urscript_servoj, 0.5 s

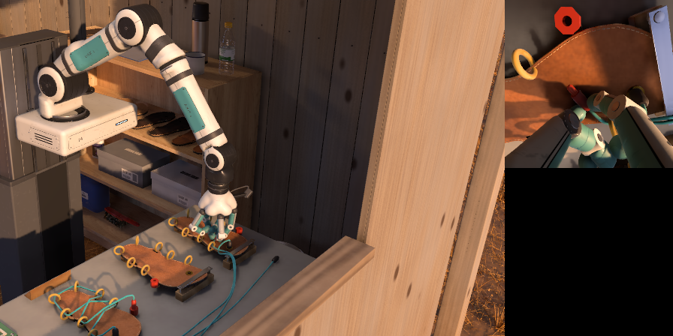R joints -2 47 97 1 36 84, 612 23 46, -1 1 -100, 14 -99 -1, 37, tips 0 25 106, 10 -3 148, 16 22 108, -16 21 108, -11 -3 149. Torso joints 766. Base. Camera 1417 -1241 975, -44 79 -43, 86 51 7
servoj([-0.0361, 0.8211, 1.6989, 0.0127, 0.6270, 1.4581])
rq_move(195)
set_thumb([0.000, 0.025, 0.106])
set_index([0.010, -0.003, 0.148])
set_middle([0.016, 0.022, 0.108])
set_ring([-0.016, 0.021, 0.108])
set_little([-0.011, -0.003, 0.149])
set_torso([0.766])
set_base([0.000, 0.000, 0.0000])

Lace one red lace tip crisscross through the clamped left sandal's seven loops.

servoj([-0.0364, 0.8110, 1.7027, 0.0116, 0.6337, 1.4593])
rq_move(196)
set_thumb([0.000, 0.025, 0.107])
set_index([0.002, -0.002, 0.145])
set_middle([0.016, 0.021, 0.108])
set_little([-0.004, -0.002, 0.145])
